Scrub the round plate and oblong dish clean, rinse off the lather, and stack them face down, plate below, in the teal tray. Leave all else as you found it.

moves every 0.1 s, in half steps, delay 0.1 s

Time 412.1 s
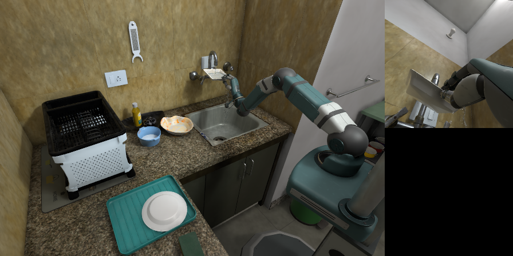C535 R546623557443496582520402509000t518545622i522555625m509555626e597585462

R498498497
R496500498
R495500497
R495500497501500502500
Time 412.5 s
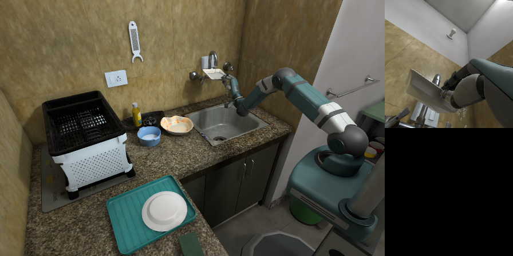C535 R545623556443496582520402509000t518545622i522555625m509555626e596585462

hold
R496498498
R496498498500500500500
R499498498
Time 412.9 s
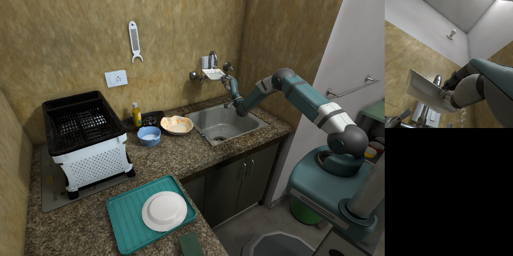C535 R544623556442495582520402508000t518545622i522555625m509555626e596585462

hold
R503500500
R504500502
hold
